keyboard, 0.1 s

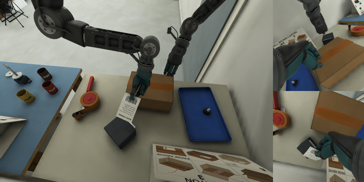R -36 469 303, -44 47 -76, 23 88 41, 0, tips 15 40 124, 23 50 125, 6 52 124, -10 43 56. L 143 493 479, -19 98 -7, 35 14 93, 13, tips 15 -33 125, 21 -60 126, 4 -61 125, -12 -62 122. Base. Camera 1482, -3 81 58, 100 4 0

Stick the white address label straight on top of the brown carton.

R> d1 r3 w8 q4
